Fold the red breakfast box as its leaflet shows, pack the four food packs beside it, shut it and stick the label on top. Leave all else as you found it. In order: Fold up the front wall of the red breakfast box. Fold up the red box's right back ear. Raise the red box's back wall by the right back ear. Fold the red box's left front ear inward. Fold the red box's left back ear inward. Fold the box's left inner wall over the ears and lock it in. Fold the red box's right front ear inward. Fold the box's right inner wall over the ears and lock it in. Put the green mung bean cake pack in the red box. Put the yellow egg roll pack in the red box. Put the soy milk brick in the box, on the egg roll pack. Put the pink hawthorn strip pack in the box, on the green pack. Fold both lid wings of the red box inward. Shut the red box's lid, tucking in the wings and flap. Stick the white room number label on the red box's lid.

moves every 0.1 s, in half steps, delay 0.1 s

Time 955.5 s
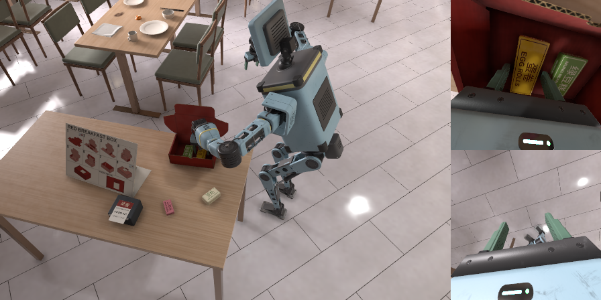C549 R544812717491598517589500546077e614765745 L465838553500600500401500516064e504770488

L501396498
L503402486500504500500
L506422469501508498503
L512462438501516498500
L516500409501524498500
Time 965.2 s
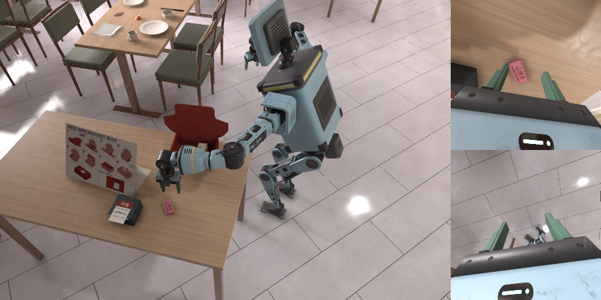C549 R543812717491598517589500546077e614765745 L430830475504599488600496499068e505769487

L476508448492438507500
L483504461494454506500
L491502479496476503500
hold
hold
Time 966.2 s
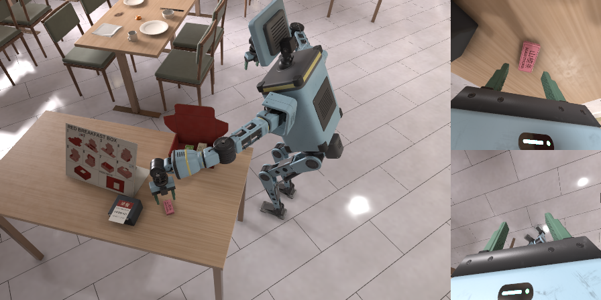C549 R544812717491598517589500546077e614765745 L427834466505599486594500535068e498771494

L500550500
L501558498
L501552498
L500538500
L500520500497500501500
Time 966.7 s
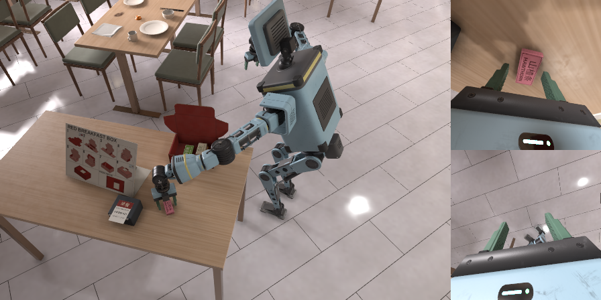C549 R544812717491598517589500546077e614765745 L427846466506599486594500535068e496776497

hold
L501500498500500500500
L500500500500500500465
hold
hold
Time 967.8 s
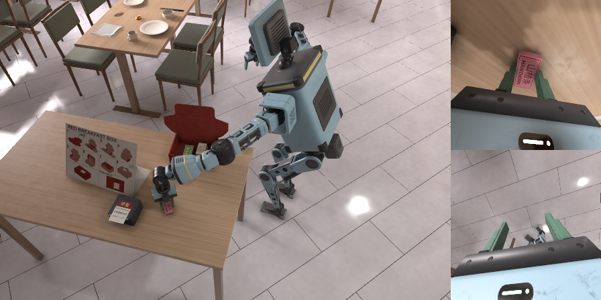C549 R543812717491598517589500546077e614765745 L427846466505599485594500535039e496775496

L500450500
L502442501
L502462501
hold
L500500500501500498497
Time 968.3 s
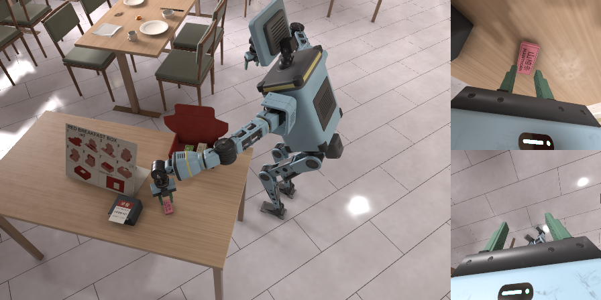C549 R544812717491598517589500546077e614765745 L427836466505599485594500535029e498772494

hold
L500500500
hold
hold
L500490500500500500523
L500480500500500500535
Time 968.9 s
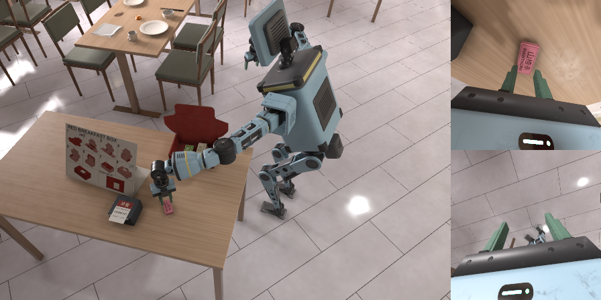C549 R544812717491598517589500546077e614765745 L427835466506599485594500535040e498772494

L501480498
L501486498
hold
hold
hold
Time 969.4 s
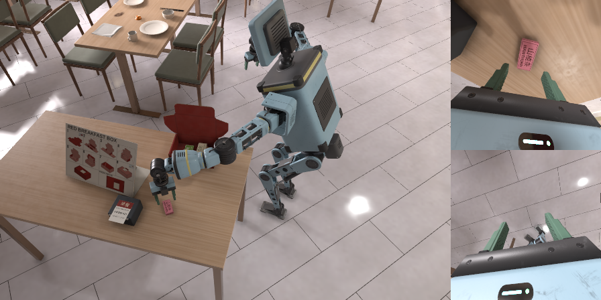C549 R544812717491598517589500546077e614765745 L427832466506599485594500535068e498771494

L499516502
L497534501
L496550500
L496558500501500503500
L497552501
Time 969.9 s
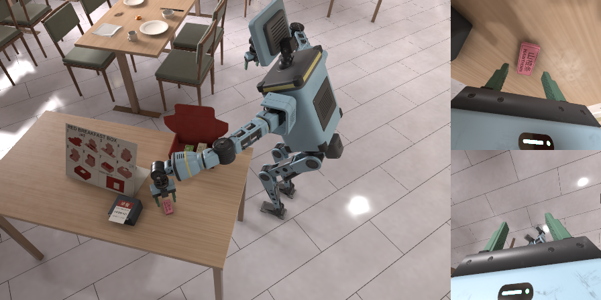C549 R544812717491598517589500546077e614765745 L426840466506599485594500535068e496774496

L498538499
L498520499
hold
L500500500
L500500500500500500465
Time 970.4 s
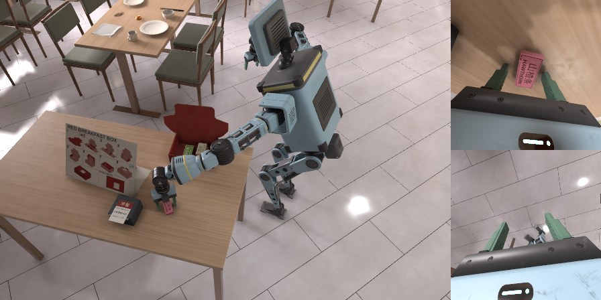C549 R544812717491598517589500546077e614765745 L426847466505599486594501535068e495777498

hold
hold
hold
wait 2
L500498500
L500484500500500500490
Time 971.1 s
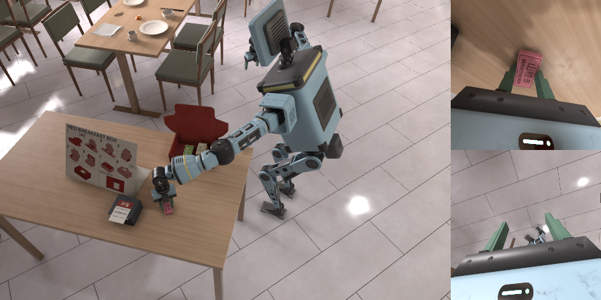C549 R544812717491598517589500546077e614765745 L426847466505599486594501535039e495777498

L500468500
L502450501
L502442501
L501462498
L500488500
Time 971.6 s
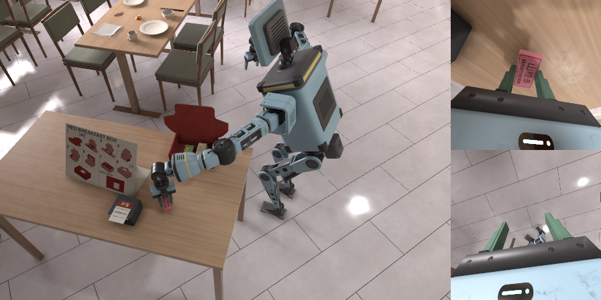C549 R544812717491598517589500546077e614765745 L426836466504599486594501535039e497772494

hold
hold
L500474500
L501448503500504500500
L502444517501520498500
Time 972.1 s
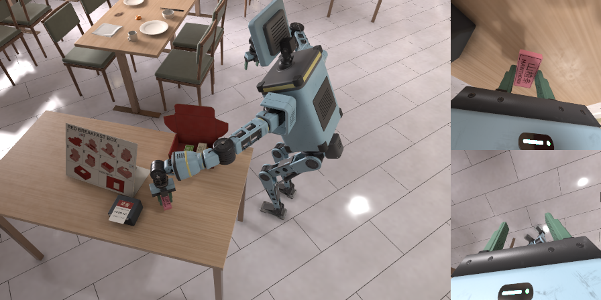C549 R543812717491598517589500546077e614765745 L426832466505599485594501534039e498771493

L506456535504538497500
L509476551505556496500
L511492559505570496500
L510498565506574497500
L511498566507574495500
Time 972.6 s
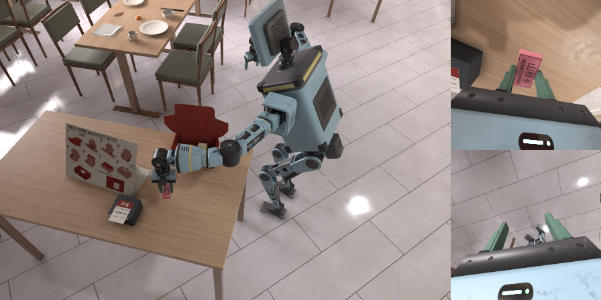C549 R544812717491598517589500546077e614765745 L428824480500599488598498479039e506769487

L511498566507574495500
L511498566506574497500
L511498563506574497500
L512498564506574497500
L511498566505574498500
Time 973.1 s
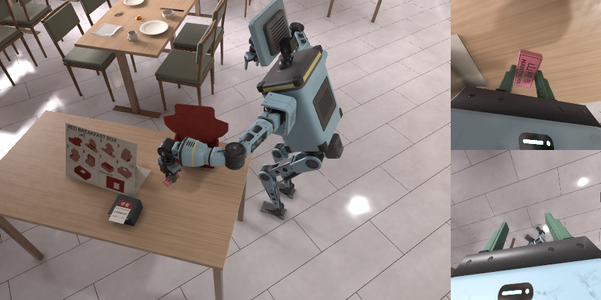C549 R544812717491598517589500546077e614765745 L432823498497600495560498420039e509769484

L512498564503574499500
L512498564503574499500
L512496564504574500500
L511496566504574500500
L511498566504574500500
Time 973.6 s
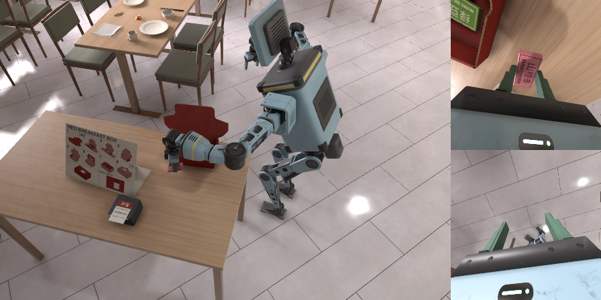C549 R544812717491598517589500546077e614765745 L435822514495600501500501400039e508769484

Re499500502 L512498564504576500500e489494508
L512498564503576502500e487494507
L512496564504574505500e489498508
L514498565503574504500e486498508
L514496565505574503500
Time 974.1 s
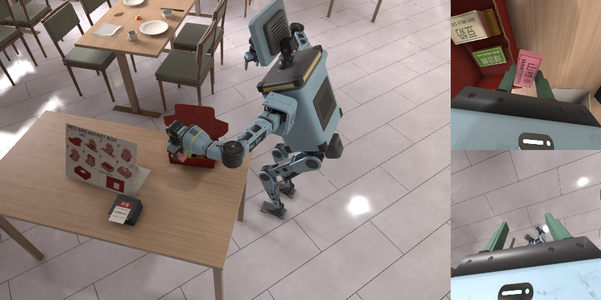C549 R544813717491598517589500546077e614766745 L438822532496600508434504425039e505768487

L512496564505574503500
L512498564504574505500
L513498562504574505500
L514500561504570505500
L513510555504564505500
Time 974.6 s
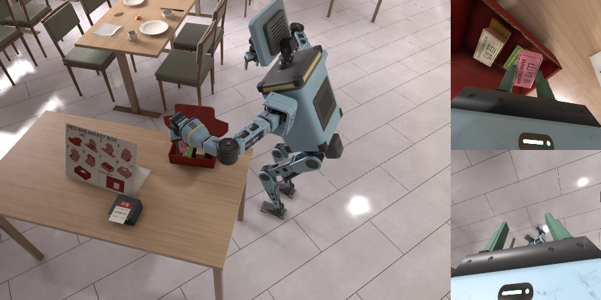C549 R544812717491598517589500546077e614766745 L442821549501599514401502486039e499768492

L508536539503544504500
L504562521502524501500
L503572506502510501500e494512506
L500570500e499510502
L498554499e499508502
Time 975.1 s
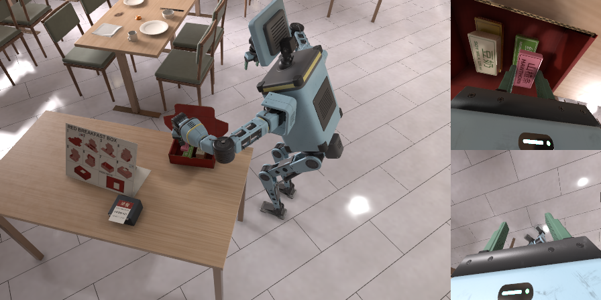C549 R543813717491598517589500546077e614766745 L444835557503599515401501516039e497771495

L501538498500500500515
L500516500
hold
L500504500
hold
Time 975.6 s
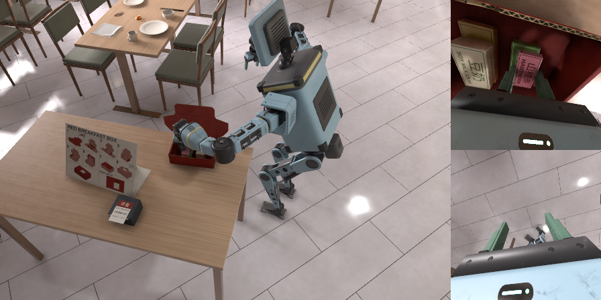C549 R544812717491598517589500546077e614766745 L444841556503599516401500515039e496772495

hold
L500500500
hold
hold
hold
R500500500498516503496 L500474500
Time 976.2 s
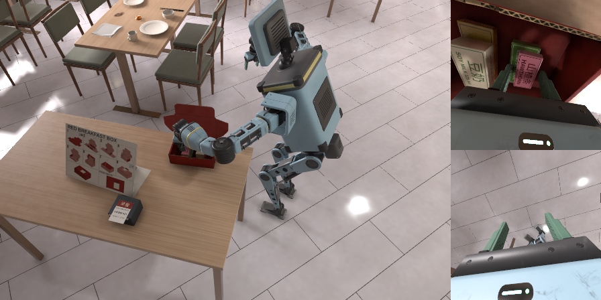C549 R544812717491598517589500546077e614766745 L444841556503599516401500515054e496772495

R499500502497532505488 L500444500
R499500502498548508500 L500418500
R499500502496560511493 L500404500
R499500502495566513500e506494501 L500412500
R501502503495566513493 L500434500
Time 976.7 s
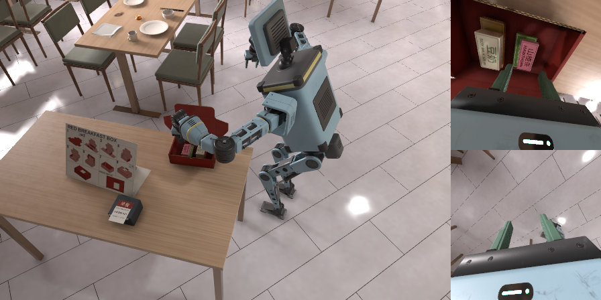C549 R543812717491598518600509500058e614766745 L444820556502599516401500515054e498768494

R501502503494566510500 L499466502
R499502502494564510496
R497500501497552510500 L500500500
R500500500498538508500
R502500501498522503500
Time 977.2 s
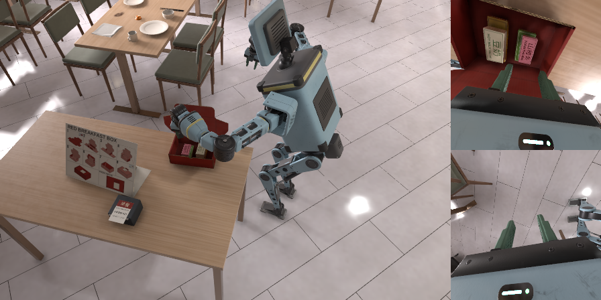C549 R543813718491598518585517450047e614766745 L444816556503599516401500516054e497767494

hold
hold
hold
B500499501
B502498505
B504495511
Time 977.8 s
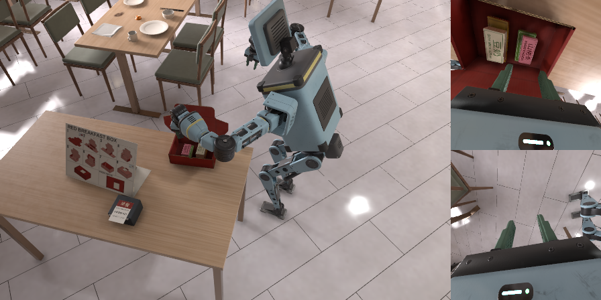C549 R543813718491598518583517447047e613767745 L444816556503599516401500515054e498767494

B506492518
B508489524
B510486530
B513484535
B515482540
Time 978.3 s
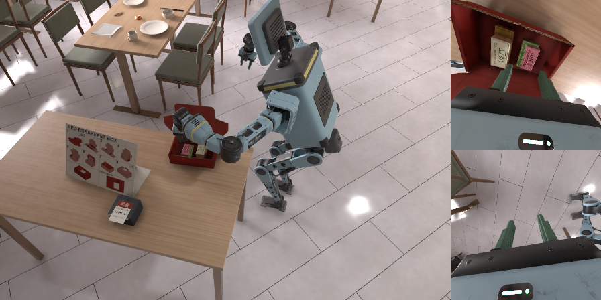C549 R530813719489598517588517456047e597766753 L448816548501599516400500505054e507767492

B516479545
B518477550
R500500500 B520475555
B521473560
B523472564
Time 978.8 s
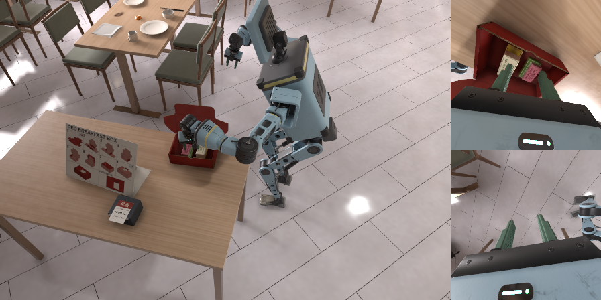C549 R503813718486598514595517474047e563766765 L457816534498599516401500485054e527767491

B525470567
B526468571
B527467574
B528466577
B529465579
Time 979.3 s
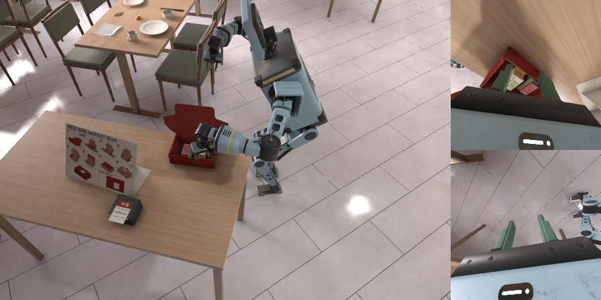C549 R465813706483598509598517504047e513766769 L476816517493599514410500456054e553767496

B530465581
B531464582
B531463583
B531463583
B531463584
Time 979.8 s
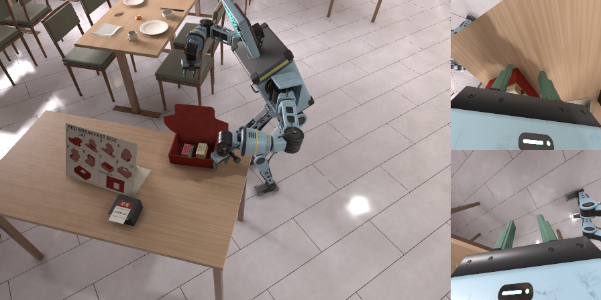C549 R434813685481598504593517532047e457766757 L498816507489599512426500432054e580767510

B531464584
B531464583
B530464582
B529464580
B529465578
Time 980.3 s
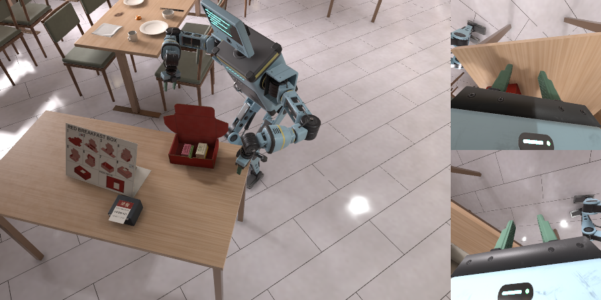C549 R406813649481598497577517562047e407766728 L527816503486599507454500411054e601767532

B528467576
B527468573
B525469570
B524470566
B523472562
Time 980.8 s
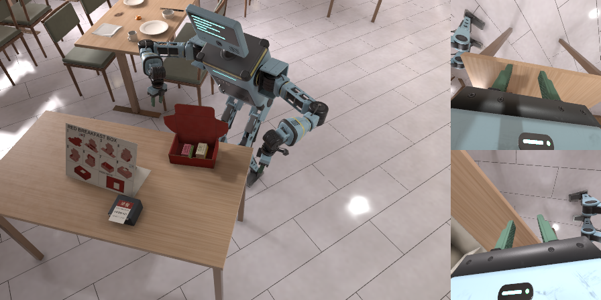C549 R394813615482598492558517580047e373766691 L550816507484599503479500402054e614767556

B521474558
B519476554
B517478549
B515480544
B514483539
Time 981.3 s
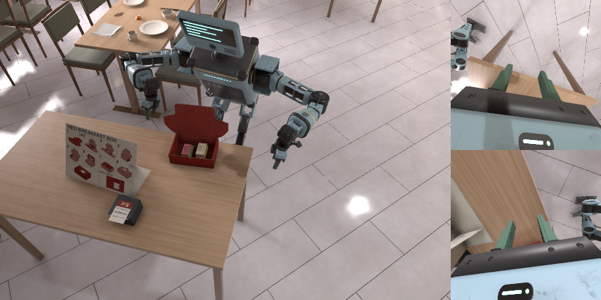C549 R391813592484598489542517589047e355766659 L563816513484599501497500400054e618767574

B512485533
B509487527
B507490521
B505493515
B503496510
